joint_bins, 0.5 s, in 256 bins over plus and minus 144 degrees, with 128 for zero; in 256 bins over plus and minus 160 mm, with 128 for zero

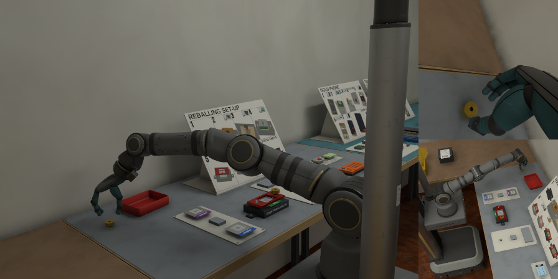R joints -7 67 31 32 -13 51 -26, 672 232 46, 0 0 -100, 74 67 0, 38, tips 12 14 104, 18 65 106, 3 65 105. Torso joints 391. Base. Camera -302 744 487, 71 -67 -23, -69 -72 -5

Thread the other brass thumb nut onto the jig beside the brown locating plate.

128 128 128 130 128 126 128 122 128 128 128 128 128 128 128 128 128 128 128 128 128
